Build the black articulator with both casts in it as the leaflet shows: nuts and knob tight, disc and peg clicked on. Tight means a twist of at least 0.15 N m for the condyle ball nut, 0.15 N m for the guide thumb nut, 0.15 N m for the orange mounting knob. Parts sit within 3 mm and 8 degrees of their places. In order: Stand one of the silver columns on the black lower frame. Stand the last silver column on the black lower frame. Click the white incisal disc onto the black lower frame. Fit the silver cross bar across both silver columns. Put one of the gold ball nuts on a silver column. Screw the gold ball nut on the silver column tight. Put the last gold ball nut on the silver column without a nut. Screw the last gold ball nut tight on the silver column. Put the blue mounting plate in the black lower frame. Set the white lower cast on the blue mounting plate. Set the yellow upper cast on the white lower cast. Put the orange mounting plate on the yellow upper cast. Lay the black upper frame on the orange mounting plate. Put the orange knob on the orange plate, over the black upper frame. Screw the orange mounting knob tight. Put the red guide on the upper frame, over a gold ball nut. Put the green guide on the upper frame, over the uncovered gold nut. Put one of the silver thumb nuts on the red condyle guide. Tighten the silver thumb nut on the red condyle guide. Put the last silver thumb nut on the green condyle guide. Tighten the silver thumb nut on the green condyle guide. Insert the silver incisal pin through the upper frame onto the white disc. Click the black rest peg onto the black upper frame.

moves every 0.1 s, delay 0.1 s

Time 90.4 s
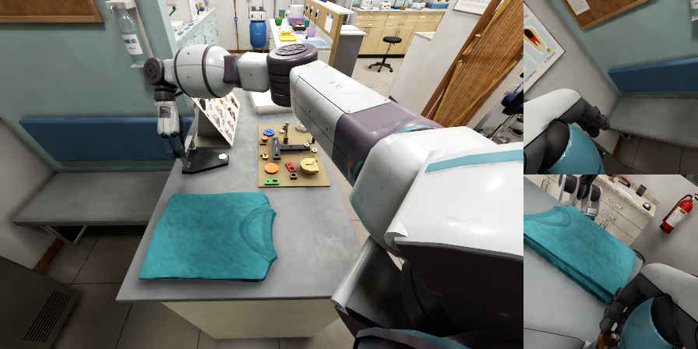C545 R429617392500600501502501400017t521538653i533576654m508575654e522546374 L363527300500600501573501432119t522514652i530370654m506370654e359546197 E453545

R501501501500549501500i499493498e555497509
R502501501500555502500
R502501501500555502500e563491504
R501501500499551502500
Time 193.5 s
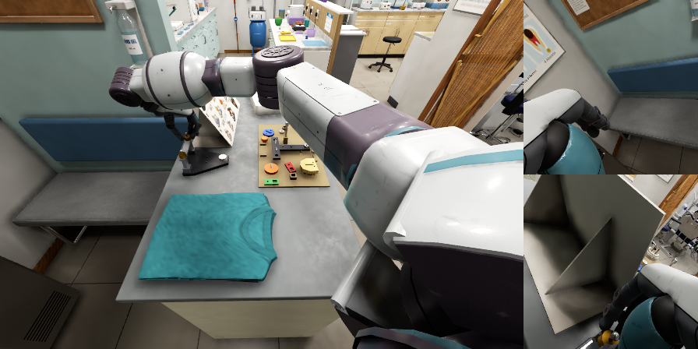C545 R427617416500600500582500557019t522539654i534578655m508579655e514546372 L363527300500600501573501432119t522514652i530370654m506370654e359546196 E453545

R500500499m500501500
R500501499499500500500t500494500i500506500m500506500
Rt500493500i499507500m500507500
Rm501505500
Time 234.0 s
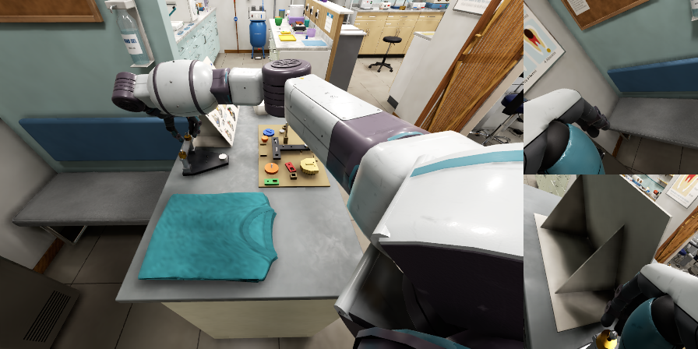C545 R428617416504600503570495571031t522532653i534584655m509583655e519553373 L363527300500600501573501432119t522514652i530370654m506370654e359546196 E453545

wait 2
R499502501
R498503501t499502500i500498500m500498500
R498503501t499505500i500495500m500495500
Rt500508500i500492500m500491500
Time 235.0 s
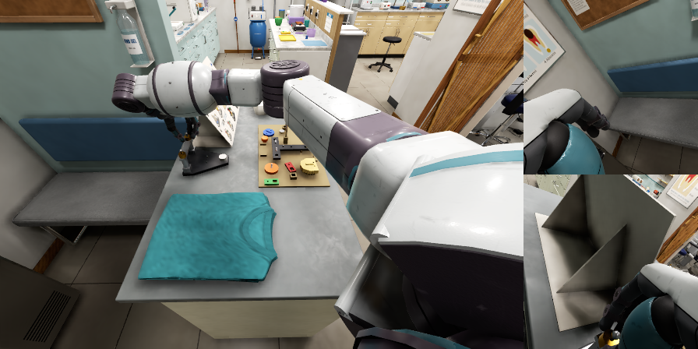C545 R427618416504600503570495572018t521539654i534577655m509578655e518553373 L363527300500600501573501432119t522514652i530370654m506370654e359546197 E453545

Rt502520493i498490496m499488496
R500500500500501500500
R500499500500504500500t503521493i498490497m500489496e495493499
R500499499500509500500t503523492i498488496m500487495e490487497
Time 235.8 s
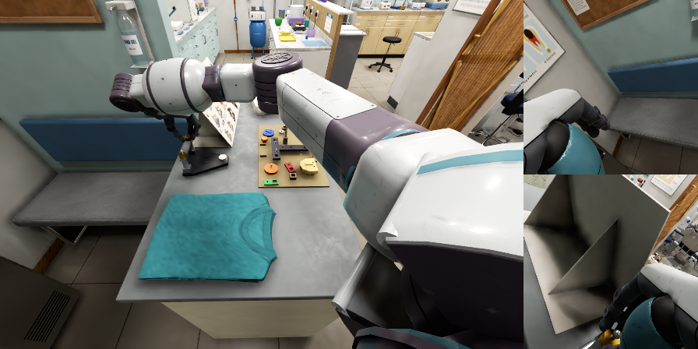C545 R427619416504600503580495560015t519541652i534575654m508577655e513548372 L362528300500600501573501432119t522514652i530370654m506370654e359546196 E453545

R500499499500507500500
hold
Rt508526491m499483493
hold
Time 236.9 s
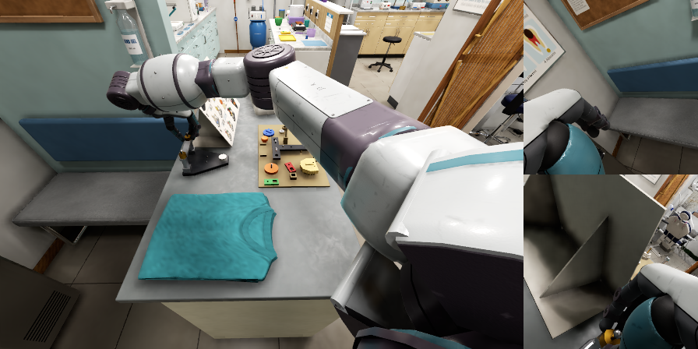C546 R427618416504600503585495552015t519541652i534575654m509577655e510545370 L363527300500600501573501432119t522514652i530370654m506370654e359546196 E453545

R500500499500501500500t500499500i500501500m500501500
hold
Rt501500500
Rt500499500i499500500m500501500
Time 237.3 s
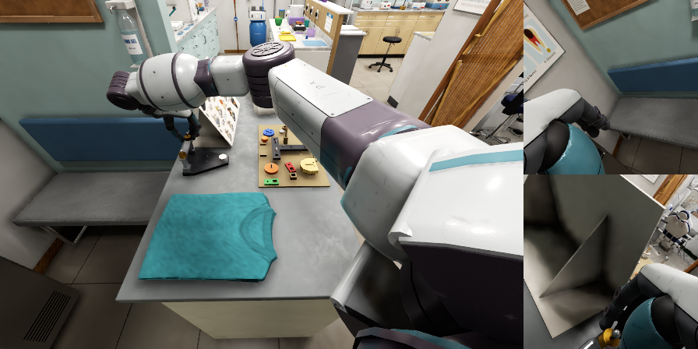C545 R427618416504600503586495551019t518539653i534578655m509579655e509544370 L363527300500600501573501432119t522514652i530370654m506370654e359546196 E453545

Rt500496500i500503500m500504500
Rt501493500i500507499m500507499
Rt502494500i500508499m500505499
Ri500504500m500502499
Rt502499500i500500501
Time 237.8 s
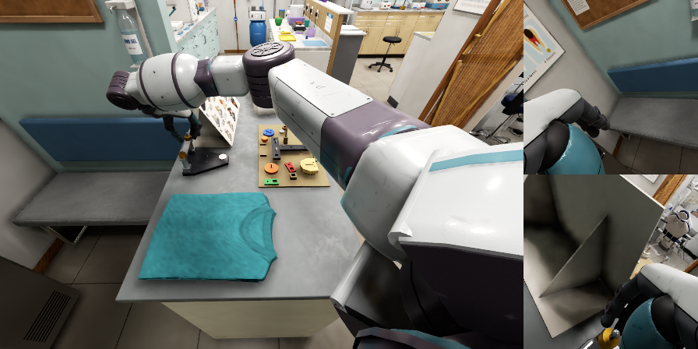C545 R427618416504600503586495551032t519533653i534584654m509585655e509544370 L363527300500600501573501432119t522514652i530370654m506370654e359546197 E453545

R500500500m500499500e498495500
Re498492499
R500498500
hold
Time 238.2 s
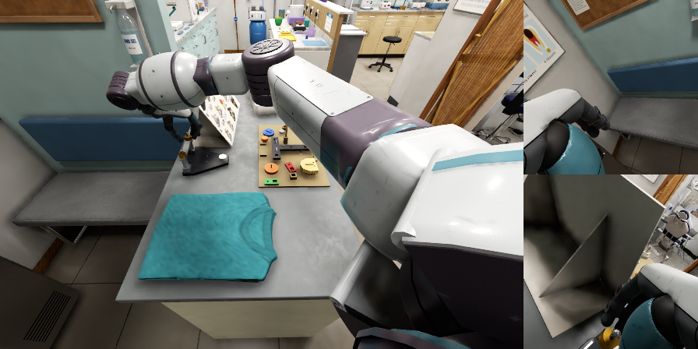C546 R427618416504600503586495551032t521531653i534584655m509584654e509543370 L363527300500600501573500432119t522514652i530370654m506370654e359546196 E453545

hold
R500496500e499494500
R499482500e498478499
R499468500e498464498
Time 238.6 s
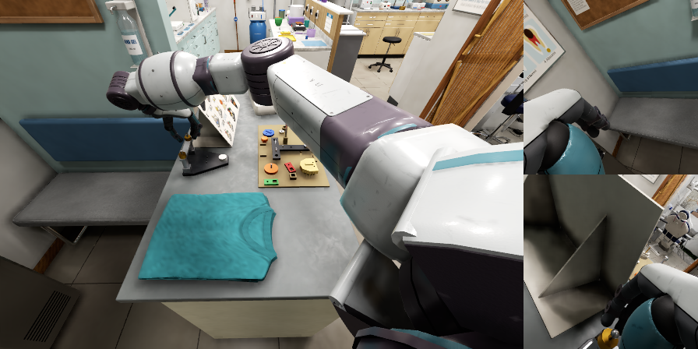C545 R427618416504600503586495551032t521531653i534584655m509584654e509542370 L362528300500600501573501432119t522514652i530370654m506370654e359546196 E453545

R500457499e498459497
R501456499e499459495
R500458500499500500500e499466495
R500469501
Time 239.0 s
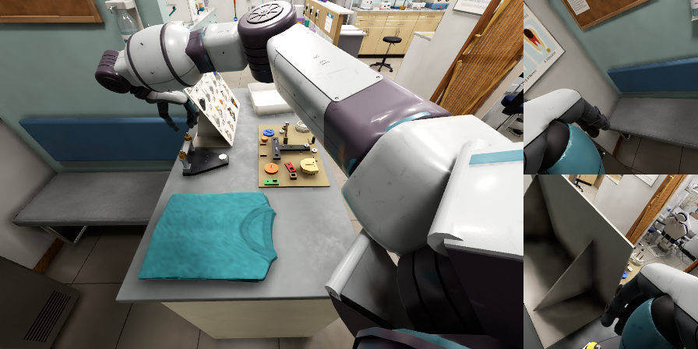C545 R427603416504600503586495551032t521531653i534584655m509584654e509526369 L363527300500600501573501432119t522514652i530370654m506370654e359546197 E453545

R500485501
hold
hold
hold
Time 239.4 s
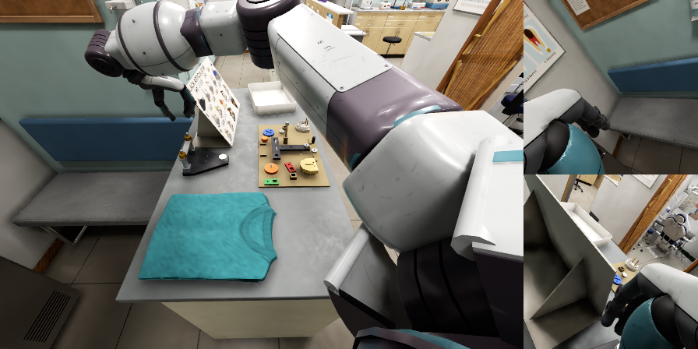C545 R427594416504600502586495551032t521531653i534584655m509584654e509521368 L363527300500600501573501432119t522514652i530370654m506370654e359546196 E453545

hold
hold
hold
R500500500
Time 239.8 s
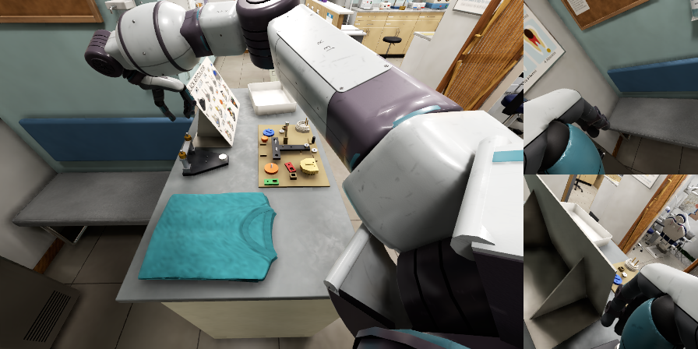C545 R427594416504600502586495551032t521531653i534584655m509584654e509521368 L363527300500600501573501432119t522514652i530370654m506370654e359546197 E453545

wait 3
Rt500497501i499505501m500498499
Rt500485503i497518503m499484487
R500500500t500469502i493531502m498475468
Rt500465499i493536498m499478453
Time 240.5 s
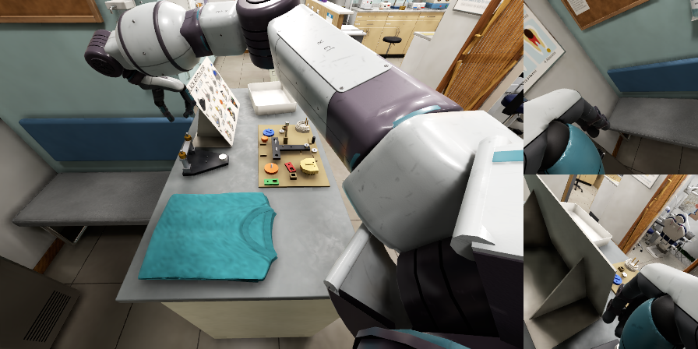C545 R427594416504600502586495551043t521522655i532597657m508573645e509521368 L363527300500600501573501432119t522514652i530370654m506370654e359546196 E453545

Rt501473497i492525495m500488457
Rt500483497i494513496m501498477
Rt500492498i496505498m501498490
Rm501499495
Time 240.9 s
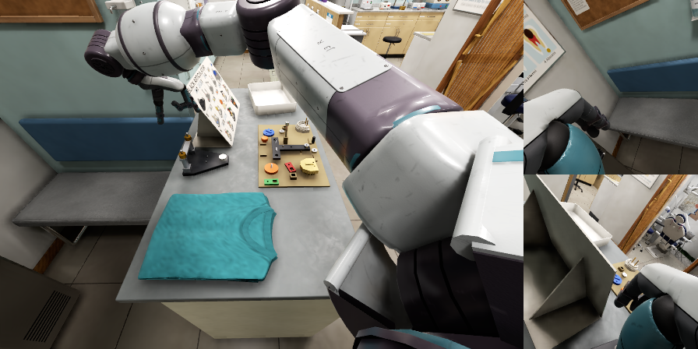C545 R427594416504600502586495551085t521487652i523629653m508556597e509521368 L363527300500600501573501432119t522514652i530370654m506370654e359546196 E453545

R501500500t500504501i499499500
R512504501t500507501i500496501
R526510502500498500500t500510501i500493502
R542516504t500510500i500491501
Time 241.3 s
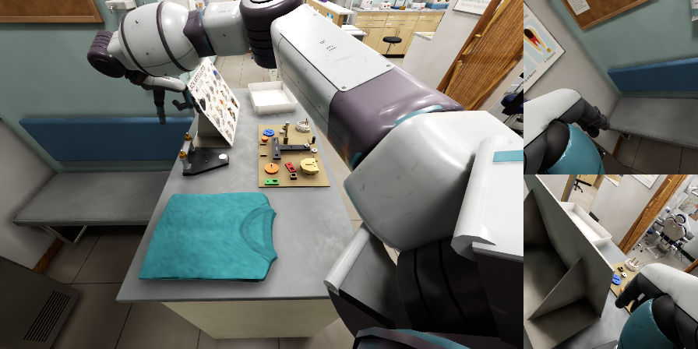C545 R430595417505600503586495551078t522492653i522626654m509555593e511521369 L363527300500600501573500432119t522514652i530370654m506370654e360546197 E453545

R551519505499497501500t500510500i500490501e553502514
R556520506499497501500t500510500i500490500e558501512
R556521507499497501500t500510500i500490500e557505510
R554521509499497501500t500510498i500490500e556506507
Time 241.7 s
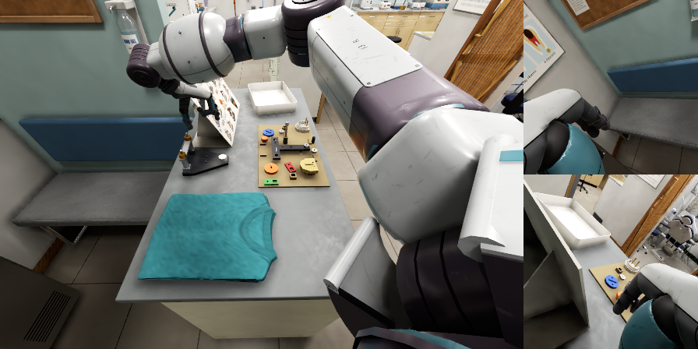C546 R450603418503600502583496555058t522505653i522613655m509555593e530522374 L363527300500600501573501432119t522514652i530370654m506370654e359546196 E453545

R554522513499497500500t501510491i500490495e552509505
R553521517499497500500t502511484i501490489e551508502
R552522521499497501500t502509483i502491485e548509500
R550522524499497501500t501507489i502491486e543511499
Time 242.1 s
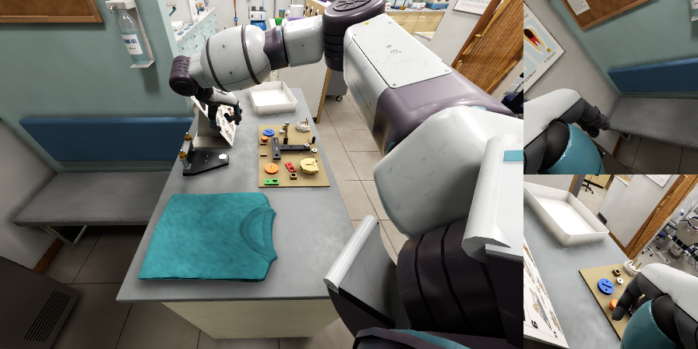C545 R472612424502600501581497559036t523520641i522598646m509555593e552525376 L363527300500600501573501432119t522514652i530370654m506370654e359546196 E453545

R549523528499497500500t500507495i502491491e538511498
R546523531500496500500t500509498i502491496e535511497
R543521535500496501500t500509499i501490499e532509496
R541520537500497501500t500506500i501490500e527511496
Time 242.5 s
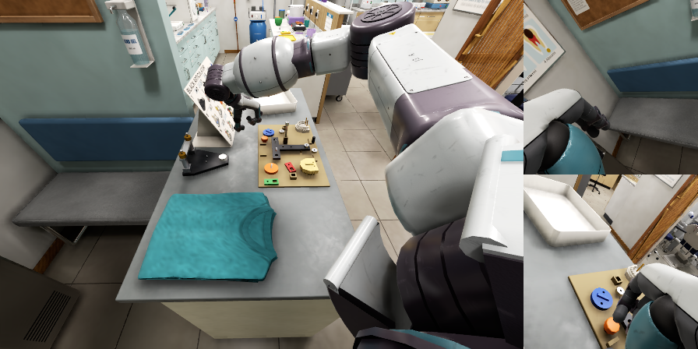C545 R491621436502600500578499563020t524530633i525586635m509555593e568529376 L363527300500600501573501432119t522514652i530370654m506370654e359546196 E453545

R540520538500497501500t500504500i500495500e521511497
R536518535t500506500i500496500e517509497
R531516531501498500500t500498499i500497499e513512498
R522514523501498500500t500496500i500500501e511515498
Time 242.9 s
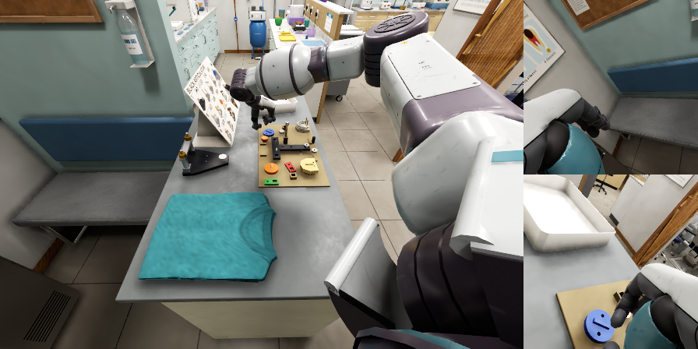C545 R507629450501600499576500566009t524537633i526578635m509555593e576533374 L363527300500600501573501432119t522514652i530370654m506370654e359546196 E453545

R515512516t500499500i500499500
R508508509t500503501
Rt500504500i500499500
Rt500501499i500498499
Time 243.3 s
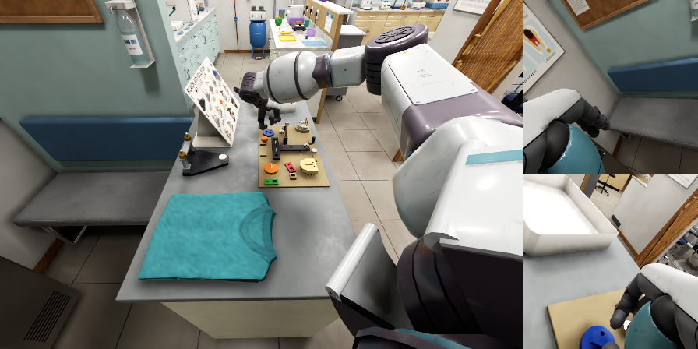C546 R512633456501600499574500567009t524536633i526577635m509555593e579538374 L363527300500600501573501432119t522514652i530370654m506370654e359546196 E453545

Rt501507497i501493497m500500497
Rt500501500i500500501m500499500
R500504500500499500500t500501500i500499500
R499514502t499499502i499504502m500500502
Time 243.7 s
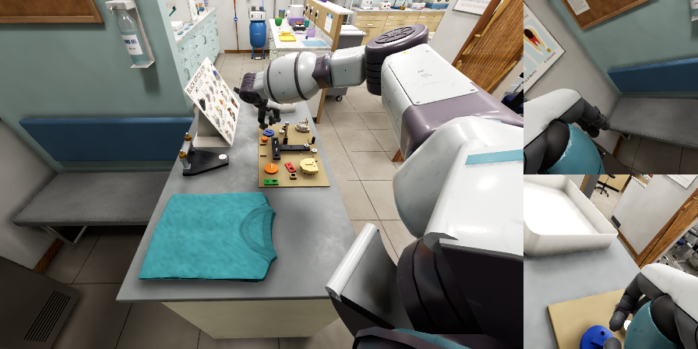C545 R512633457500600500574500567004t524540632i527574635m509554592e579538374 L363527300500600501573501432119t522514652i530370654m506370654e359546196 E453545

R498521502t500500501
R498520502
R499513501
hold
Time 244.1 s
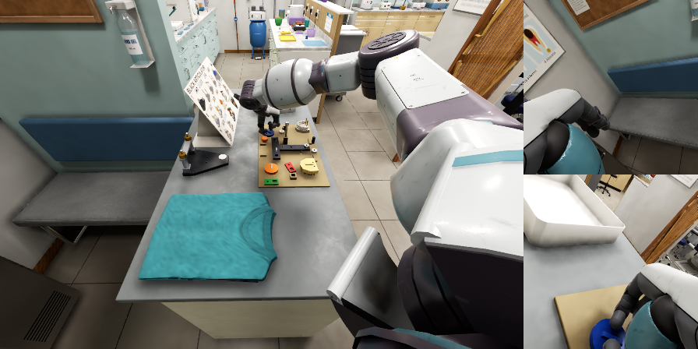C546 R512640457501600500574500567006t524539633i526577636m509554593e577541375 L363527300500600501573501432119t522514652i530370654m506370654e359546196 E453545

hold
hold
R500502500
Rt500502500i500499500
Rt500505500i500496500
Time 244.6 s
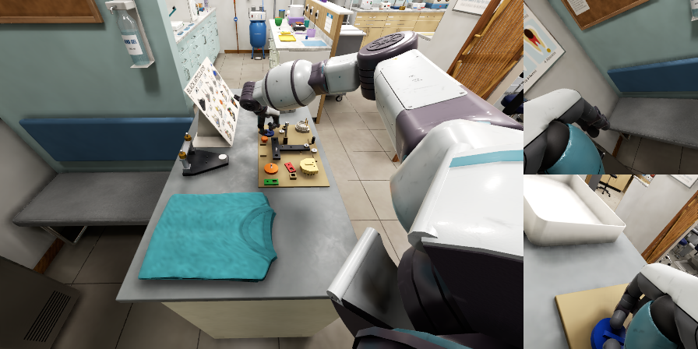C545 R511641457500600500574500567005t524540633i526576635m509554593e577541375 L363527300500600501573501432119t522514652i530370654m506370654e359546197 E453545

Rt500505500
Rt500504500i500496501
Rt500503500i500496501
Rt500503500i500496501
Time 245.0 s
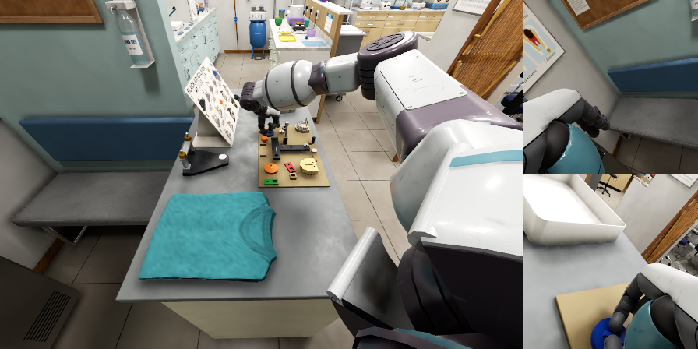C545 R511641457500600500574500567000t524545633i527572635m509554593e577541375 L363527300500600501573501432119t522514652i530370654m506370654e359546197 E453545

Rt500503500i501496501
Rt500500499i500500501
Rt500501498i500499499m500500499
Rt500503498i500497498m500500496
Rt501504498i501496498
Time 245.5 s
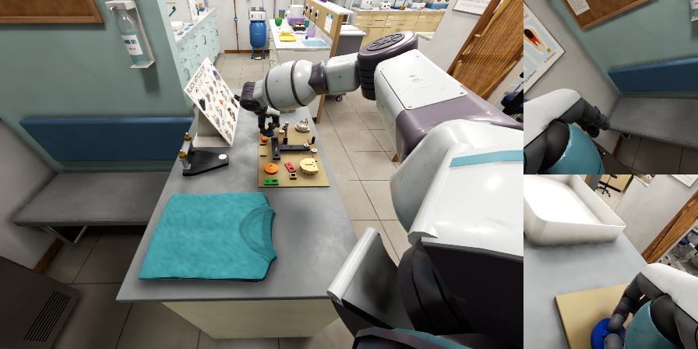C545 R512641457500600500574500567000t524546633i527569635m509554593e577541375 L363527300500600501573501432119t522514652i530370654m506370654e359546197 E453545

Rm500500496
Rm500500496
Rm500500496
Rm500500496
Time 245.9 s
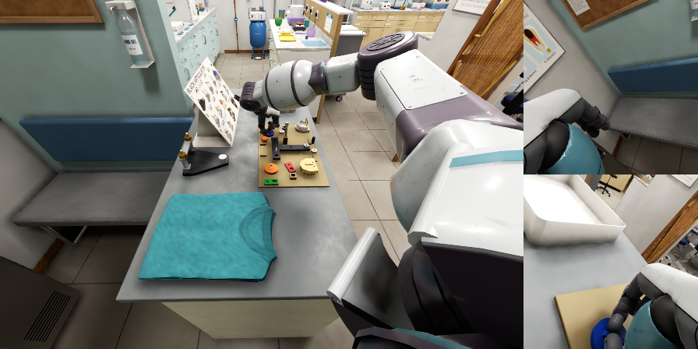C545 R512641457500600500574500567000t524546633i528569635m509555587e577541375 L363527300500600501573501432119t522514652i530370654m506370654e359546197 E453545

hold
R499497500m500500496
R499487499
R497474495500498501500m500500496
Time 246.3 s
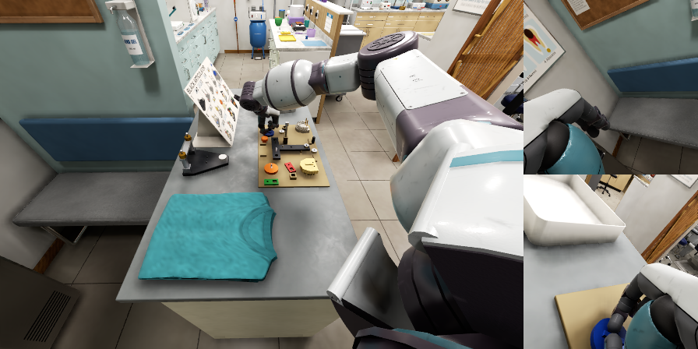C545 R511640457500600500574500567000t524546633i528569635m509555582e577541375 L363527300500600501573501432119t522514652i530370654m506370654e359546196 E453545

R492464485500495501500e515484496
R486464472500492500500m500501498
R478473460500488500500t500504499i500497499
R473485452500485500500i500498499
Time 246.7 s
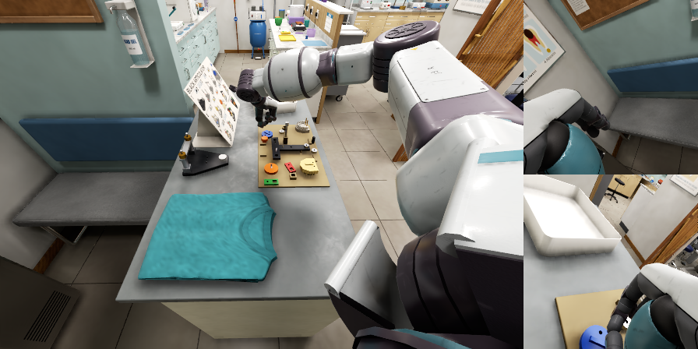C545 R507627449500600501568500573000t525549632i528566634m509555579e582536373 L363527300500600501573501432119t522514652i530370654m506370654e359546197 E453545

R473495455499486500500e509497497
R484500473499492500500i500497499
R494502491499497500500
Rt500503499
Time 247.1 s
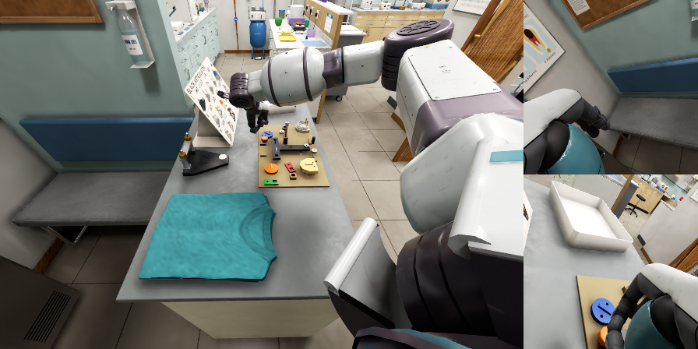C545 R499624435500600501556499583000t524549632i528566634m509556579e587535372 L362527300500600501573501432119t522514652i530370654m506370654e359546197 E453545

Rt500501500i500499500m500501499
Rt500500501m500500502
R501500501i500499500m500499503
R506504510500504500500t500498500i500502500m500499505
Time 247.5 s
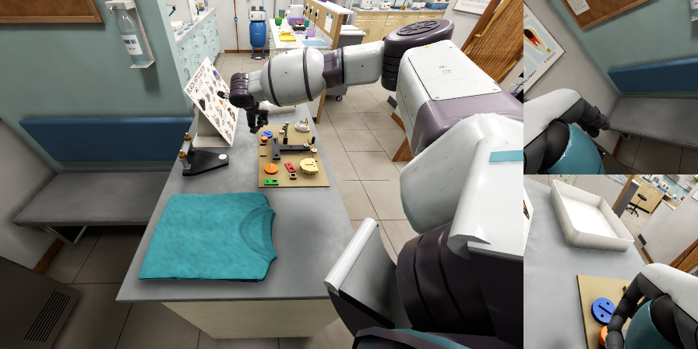C545 R499625435500600500556500583000t524549633i528566635m509556580e587535372 L363527300500600501573501432119t522514652i530370654m506370654e359546196 E453545

R512508520500507500500t500495500i499507500m500500507
R516512528500510500500t500492501i499509501m500500508
R518513532500511500500t500493500m500500508
R517512531500511500500t500496500i499504500m500499506e487503504
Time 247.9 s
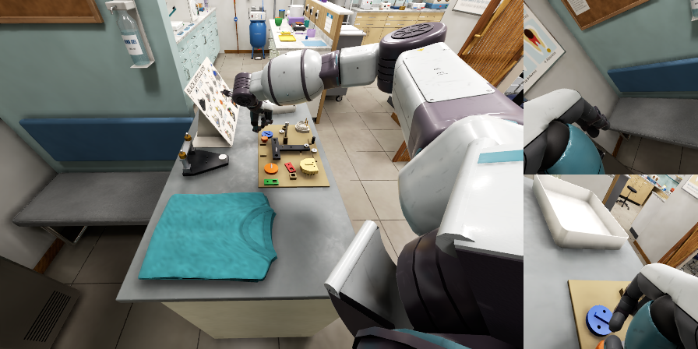C545 R504628444500600500564500577001t524543633i527574635m509555588e585537372 L363527300500600501573501432119t522514652i530370654m506370654e359546196 E453545

R515511526500510500500e486501504
R510509518501507499500
R507509511501504499500
R504506505
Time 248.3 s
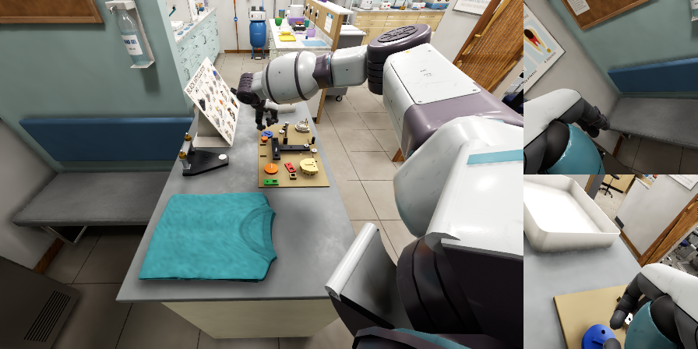C545 R509633453500600500573500568005t524540633i526576635m509554593e580538374 L362528300500600501573501432119t522514652i530370654m506370654e359546196 E453545

R502502502500501500500
hold
hold
hold
